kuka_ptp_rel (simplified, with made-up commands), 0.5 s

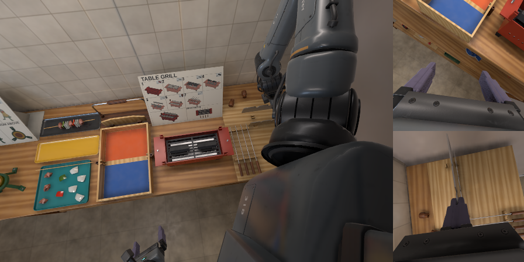R joints -31 118 -56 129 -30 -21 84, -16 -560 245, -41 -25 -88, -51 86 0, 3. L joints -33 15 0 128 -50 -52 -153, 295 148 181, 40 -37 -84, -61 -79 6, 94. Torso joints 786. Base. Head -69 69. Camera 180 -52 933, 13 -34 -93, -93 -36 0

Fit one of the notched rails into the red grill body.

R: PTP_REL {A1 0.03, A2 0.10, A3 -0.10, A4 -0.04, A5 0.09, A6 0.08, A7 -0.05}
R: GRIP(0.0)
L: PTP_REL {A1 0.00, A2 -0.08, A3 -0.11, A4 -0.03, A5 0.14, A6 -0.05, A7 -0.13}
SET_base({forward 81.9, left 98.5, turn_left -0.17})
